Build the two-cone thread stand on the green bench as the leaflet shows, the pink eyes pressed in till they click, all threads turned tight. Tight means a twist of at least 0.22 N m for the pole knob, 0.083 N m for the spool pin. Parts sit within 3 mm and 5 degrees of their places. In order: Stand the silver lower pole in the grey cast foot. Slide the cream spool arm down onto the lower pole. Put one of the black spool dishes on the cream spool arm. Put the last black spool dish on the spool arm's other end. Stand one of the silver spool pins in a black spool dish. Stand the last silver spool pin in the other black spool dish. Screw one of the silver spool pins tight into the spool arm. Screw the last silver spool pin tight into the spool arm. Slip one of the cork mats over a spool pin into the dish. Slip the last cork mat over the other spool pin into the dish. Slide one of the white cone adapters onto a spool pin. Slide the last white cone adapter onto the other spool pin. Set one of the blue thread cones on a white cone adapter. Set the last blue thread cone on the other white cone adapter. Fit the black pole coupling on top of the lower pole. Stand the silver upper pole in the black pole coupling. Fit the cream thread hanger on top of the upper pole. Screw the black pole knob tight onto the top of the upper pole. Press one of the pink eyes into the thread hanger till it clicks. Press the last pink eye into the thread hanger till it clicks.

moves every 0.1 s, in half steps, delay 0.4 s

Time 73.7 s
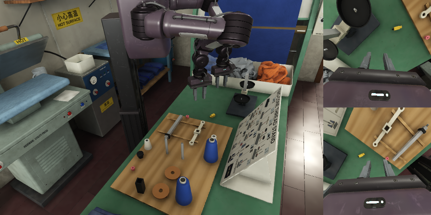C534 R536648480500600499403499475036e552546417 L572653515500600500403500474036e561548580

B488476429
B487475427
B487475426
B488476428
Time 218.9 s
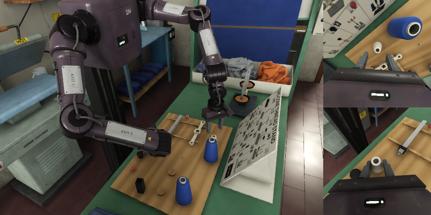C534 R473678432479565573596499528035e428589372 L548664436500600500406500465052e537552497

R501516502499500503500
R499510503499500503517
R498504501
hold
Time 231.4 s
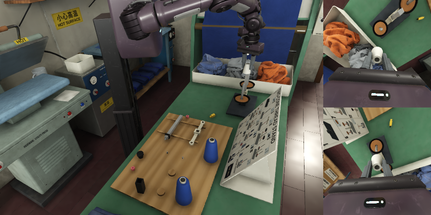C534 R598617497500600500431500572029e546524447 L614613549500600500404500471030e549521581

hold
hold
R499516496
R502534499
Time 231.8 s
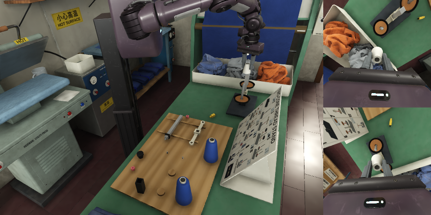C534 R599617498500600500430500572029e546524449 L614614550500600499404500471030e549521581

R502532499
R501518497
R497506497
R495502498
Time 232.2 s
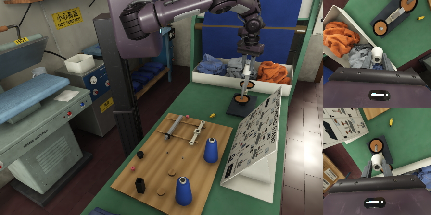C534 R599619497500600500431500572029e546525449 L614613550500600500404500471030e549521581

R495500498500502500500
hold
hold
R497498497
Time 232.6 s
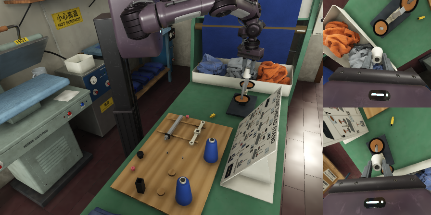C534 R600624498500600500430500572029e547528450 L614614550500600500404500471030e549521581

R494500496
R484512485502500499500
R475526477503500497500
R479532478
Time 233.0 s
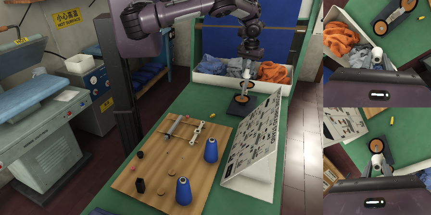C534 R600624498500600500431500573029e547528450 L614614550500600500404500471030e549521581

R486528486
R493524494
R496524499
R498538501
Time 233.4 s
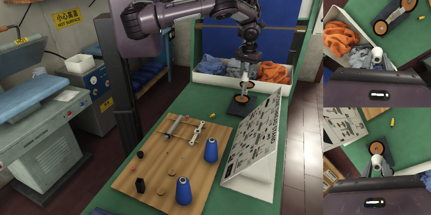C534 R597628495501600501431500572029e547529445 L614614550500600500404500471030e549521581

R497554499
R497560497
R497560497e502540523
R497560497e499536526
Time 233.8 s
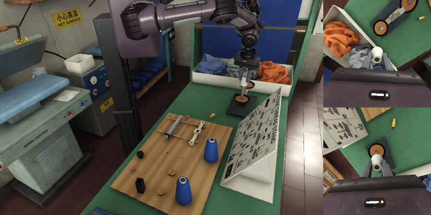C534 R596634494501600501431500572029e547533444 L614614550500600500404500471030e549521581

R497556499
R496540499
R497522499
hold
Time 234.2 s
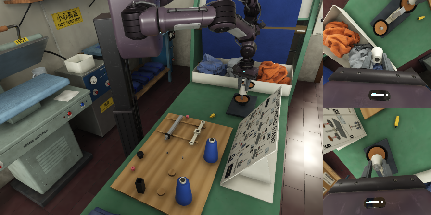C534 R596648494501600501431500572029e548541447 L614614550500600500404500471030e549521581

hold
hold
hold
hold
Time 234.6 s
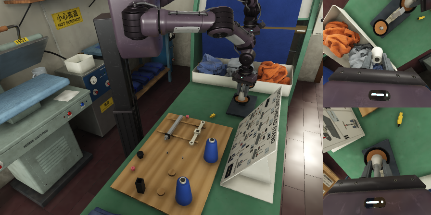C534 R596656494501600501431500573029e548546450 L614614550500600500404500471030e549521581

hold
hold
hold
R497498499500500500517
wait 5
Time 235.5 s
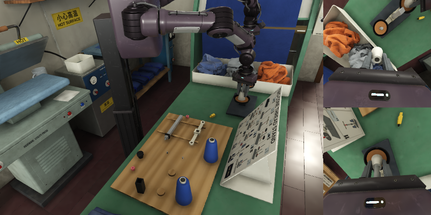C534 R596656494501600501431500572029e548546450 L614614550500600500404500471030e549521581

R497492497 L496512482
R497480497 L496538455
R489464487500494500500 L497552439
R476446470500482500500 L496544444
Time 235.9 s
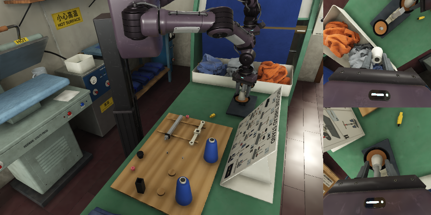C534 R596656494501600501431500572046e548546450 L614614550500600500404500471030e549521581

R459446445500464500500 L496528461
R438464418500446500500e488442415 L495516476501500497500
R424482404500434500500 L495508487
R420488399499430503500e471470402
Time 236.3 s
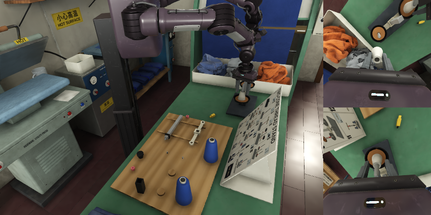C534 R595650493501600501428500570046e548543448 L614622541499600500404499471030e551525576

R421488401499430503500e460488396 L496500499
R423488400498432501500e451502396
R431490410498438501500e445510401
R443490427498448501500e446518417
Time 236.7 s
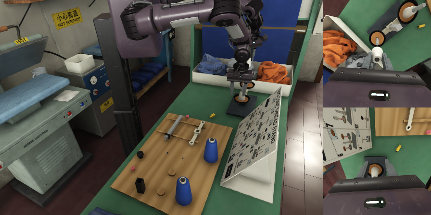C534 R584644478502600501408501540046e545530428 L614626536500600500404501471030e552528572

R457492447498462501500e458520443
R474494471499478503500e476514468
R487498488499490503500e492510490
R495500498498496501500
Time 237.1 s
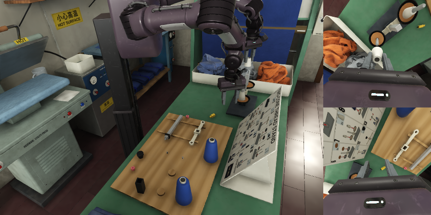C534 R567641454501600501401501486046e534529404 L614626536500600500404501471030e552528571

hold
hold
L496498499
hold
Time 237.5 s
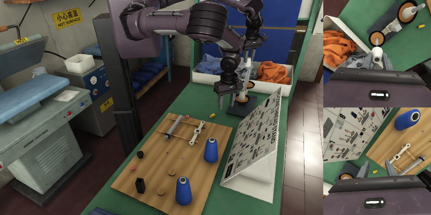C534 R562640448500600501404500471046e527532395 L614626536501600500404501471030e552529571

hold
R499498503 L497498503
R499498504
hold
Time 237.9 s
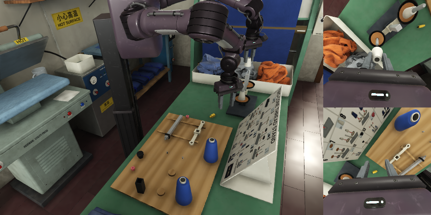C534 R562640448500600500404500471046e527532395 L614626536501600500404501471030e552529571

hold
hold
L502508487
L508518476
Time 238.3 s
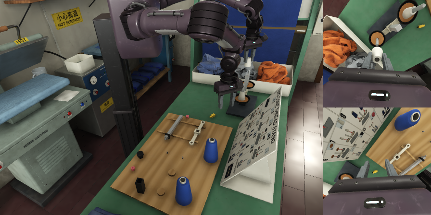C534 R562640449500600500404500471046e527532396 L614626536500600500404501471030e552529571

L507522478
L502522489
R498498501 L497522497
L494524502
L495536504
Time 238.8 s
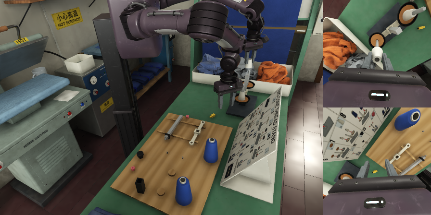C534 R562640449500600500404500471046e527532396 L615628533500600500404500471030e553531568

L497552503
L497562503
L498562501e502558470
L496560501e499560468
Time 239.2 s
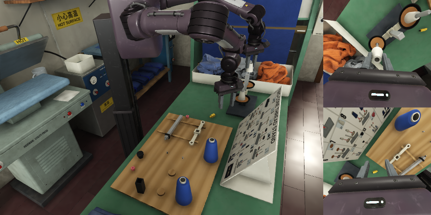C534 R562640448500600500404500471046e527532396 L616633531500600500404500471030e554534565

L494556502e497552467
L494540502e499538473
L495520504
L495506504
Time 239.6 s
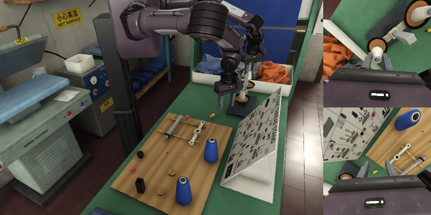C534 R562640449500600500404500471046e527532396 L616646531500600501404500471030e554544561

hold
hold
hold
hold
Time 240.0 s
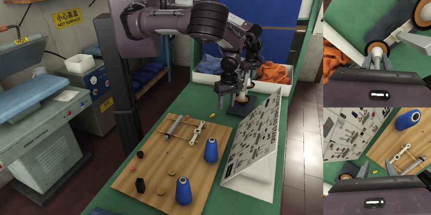C534 R562640449500600500404500471046e527532396 L616655532500600500404501471030e553551558

hold
L493500505
hold
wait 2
L494498502501500502516
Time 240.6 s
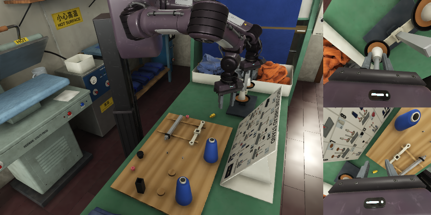C534 R562640449500600500404500471046e527532396 L616656532501600500404501471030e553551558

hold
hold
hold
hold
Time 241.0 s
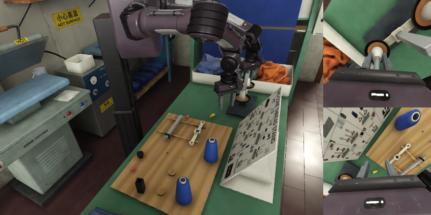C534 R562640449500600500404500471046e527532396 L616656532501600500404501471030e553551558

hold
R495502474500500500532 L494492502
R489510423e450522450 L494480502
R486512397 L496454501
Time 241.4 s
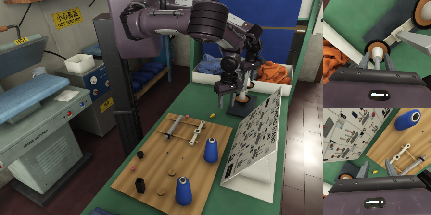C534 R562640448500600500404500471046e527532396 L616656532500600501404500471046e553551557

R485512406 L496420499
R489506436 L487396494500500500532
R493504464 L475392484
R497500486 L455414463
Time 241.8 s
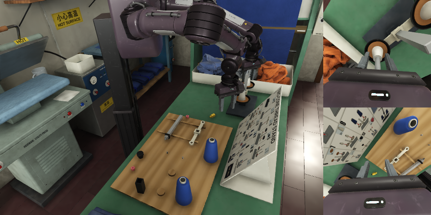C534 R562641441500600500404500471046e522534390 L616654532500600500404500471046e553550559

L431456434500500500500
L415486414
L411496407
L412498405498500501500
